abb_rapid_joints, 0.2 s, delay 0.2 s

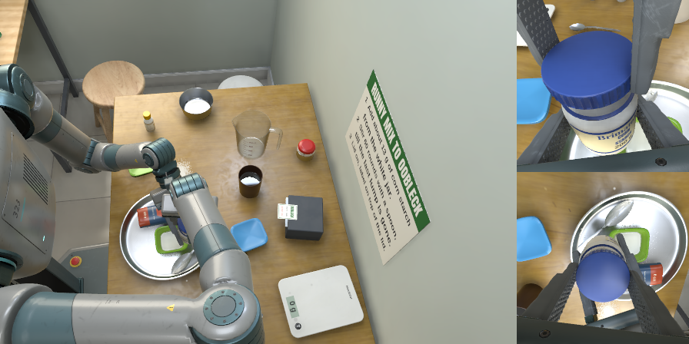R joints 103 18 -116 124 -91 55 -157, 433 5 197, -5 18 -98, -98 18 8, 70. L joints 5 13 -23 132 -138 91 152, 434 6 99, 23 -65 -72, -95 -32 -1, 77. Torso joints 748. Base. Camera 470 -450 1237, 14 48 -87, 98 -19 6
T_ROB_R: MoveAbsJ [103.1,18.3,-115.7,123.7,-90.7,54.6,-157.0], vmax, fine, tool0;
T_ROB_R: g_MoveTo 69.9;
T_ROB_L: MoveAbsJ [4.7,13.4,-23.3,131.7,-137.7,91.1,152.3], vmax, fine, tool0;
T_ROB_L: g_MoveTo 76.8;
Set_torso [748.2];
Set_base [0.0,0.0,0.0];

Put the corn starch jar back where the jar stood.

T_ROB_R: MoveAbsJ [101.8,18.3,-116.4,123.4,-92.2,54.2,-156.0], vmax, fine, tool0;
T_ROB_R: g_MoveTo 60.0;
T_ROB_L: g_MoveTo 65.6;
